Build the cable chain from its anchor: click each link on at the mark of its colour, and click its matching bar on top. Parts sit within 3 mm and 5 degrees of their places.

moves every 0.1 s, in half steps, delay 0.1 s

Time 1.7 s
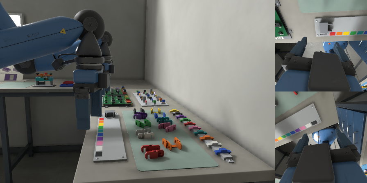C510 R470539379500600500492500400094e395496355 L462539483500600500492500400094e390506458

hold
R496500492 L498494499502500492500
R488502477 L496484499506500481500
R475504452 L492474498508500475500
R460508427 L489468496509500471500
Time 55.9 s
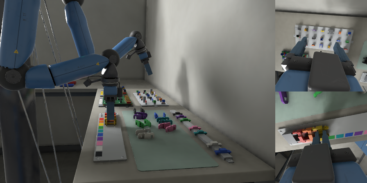C510 R473560451501600500515500401012e403514415 L517524580538591518507516402094e435514541

R498496499
hold
hold
hold
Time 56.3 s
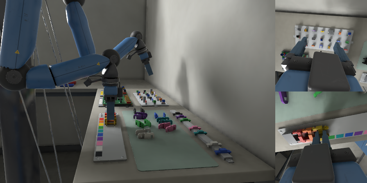C510 R473560451500600500515500401012e403515415 L518524580538591518507516402094e435514541

R498500499
hold
hold
hold
hold
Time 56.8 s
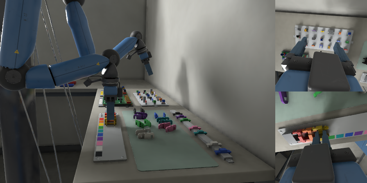C510 R473560451500600500515500401012e402514415 L518524580538591518507516402094e435514541

hold
hold
hold
R498500499500500500510
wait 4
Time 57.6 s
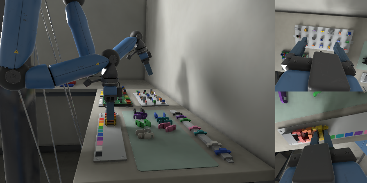C510 R473560451500600500515500401022e402514415 L518523580538591518507516402094e435514541

R506490501
R513474501499504502537
R525472503499522502500
R542480504500546500500
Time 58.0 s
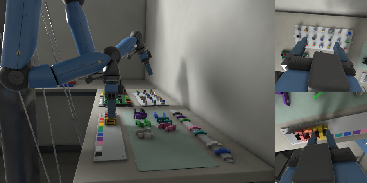C510 R476556451500600500508500400050e406515417 L518523580538591518507516402094e435514541

R554488503500564500500
R560494503500572500500
R564498505498576499500
R564500505498576499500
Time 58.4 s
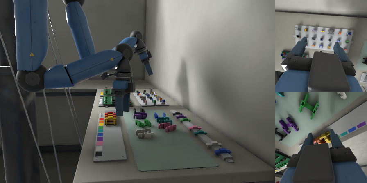C510 R487554452500600500463500407059e414516421 L518524580538591518507516402094e435514541

R558502502500572500500
R554504503501566498500
R547508504501554498500
R540514503500542500500
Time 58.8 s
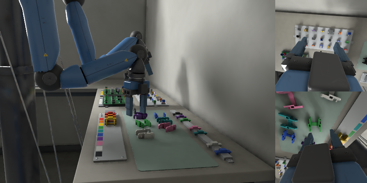C510 R500555452500600500421500439059e426516426 L518524580538591518507516402094e435514541

R528518502500526500500
R513518500
R504512500
hold
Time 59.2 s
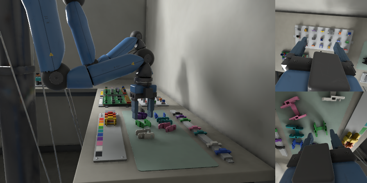C510 R505559452499600500412499452059e431516428 L518524580538591518507516402094e435514541

hold
hold
R500502500
R500516500
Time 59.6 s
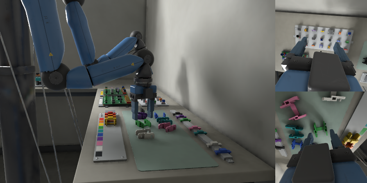C510 R505559453500600500412500452059e431516428 L518524580538591518507516402094e435514541

R500528500
R500528500
R500522500
R500512500
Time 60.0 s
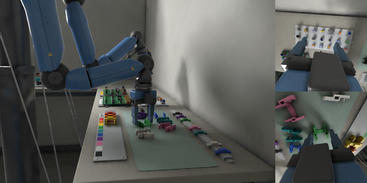C510 R505565453500600500412500452059e430516427 L518524580538591518507516402094e435514541

R500504500
hold
R500500500500500500460
R500498500500500500460
R500498500501500498460
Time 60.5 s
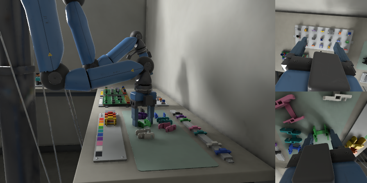C510 R505566453500600500412500452059e430516427 L518524580538591518507516402094e435514541

R500500500501500498460
R498500499500500500490
R498500499500500500490
R500498500500500500490
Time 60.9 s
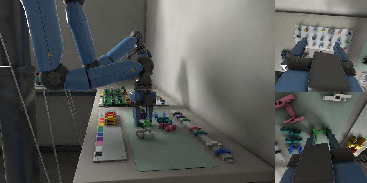C510 R505566453500600500412500452045e430516427 L518524580538591518507516402094e435514541

R500488500
R498474499500502500500
R490454498500506500500
R477438494500512500500
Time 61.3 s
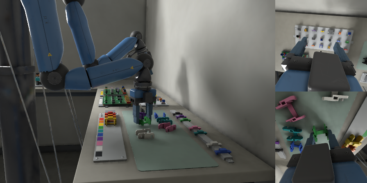C510 R504562452500600500412500453045e430516427 L518524580538591518507516402094e435514541

R444450483499522502500
R417472475499530502500
R410486475500532500500
R417494475500530500500
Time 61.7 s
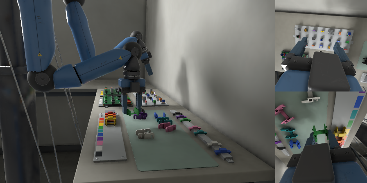C510 R491552449500600500405500470045e421517424 L518524580538591518507516402094e435514541

R429502478499522502500
R444508483499514502500
R461516489500508500500
R475522493
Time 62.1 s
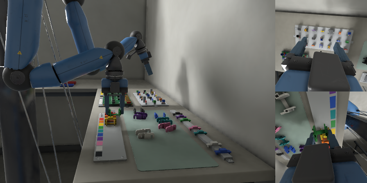C510 R476554444500600500401500485045e403515418 L518523580538591518507516402094e435514541

R486520496
R494514499
hold
R500502500
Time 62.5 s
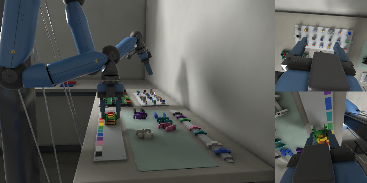C510 R474557444500600500401500485045e400514417 L518523580538591518507516402094e435514541

hold
hold
R500506500
R499514502
R499522502
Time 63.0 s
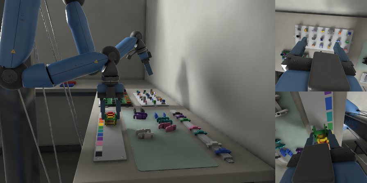C510 R474558444500600500401500485045e400514416 L518524580538591518507516402094e435514541

R500524500
R500524500
R500522500
R500524500
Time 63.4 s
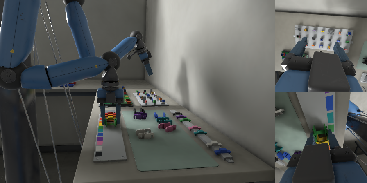C510 R474563444500600500401500485045e400514416 L518524580538591518507516402094e435514541

R500524500
R500526500
hold
R500512500
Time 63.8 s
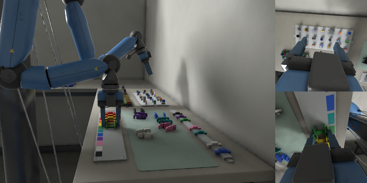C510 R474565444500600500401500485045e400514416 L517523580538591518507516402094e435514541

R500498500
R500496500
R500496500
hold
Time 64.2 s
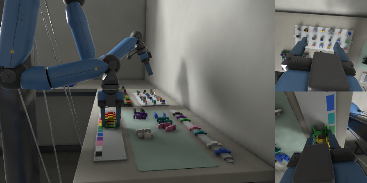C510 R474565444500600500401500485045e399514416 L518524580538591518507516402094e435514541

hold
R500496500500500500510
hold
hold
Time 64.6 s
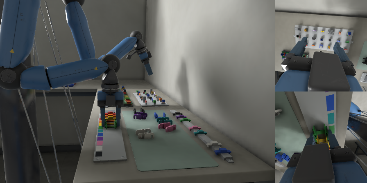C510 R474565444500600499401500485045e400514416 L518523580538591518507516402094e435514541

hold
R500496500
R500484500
R504470500500498500471
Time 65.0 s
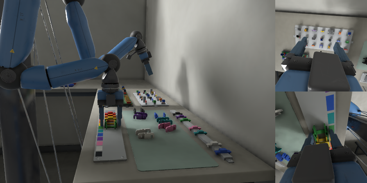C510 R474564444500600500401500485055e400514416 L518523580538591518507516402094e435514541

R529458509500488500500
R560454518500474500500
R588470525499452502500
R609490530499434502500
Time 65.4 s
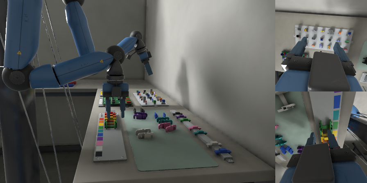C510 R481555446501600500403501475036e407516419 L518523580538591518507516402094e435514541

R617498533500426500500
R617500533500424500500
R615500533500424500500
R615498533500424500500
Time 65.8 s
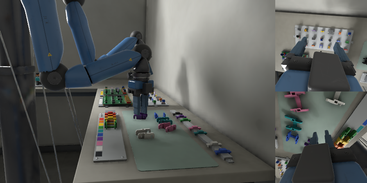C510 R506554453500600500430499429026e433516428 L518524580538591518507516402094e435514541

R615498533501422498500
R615500533501424498500
R607500531501430498500
R593502527501440498500
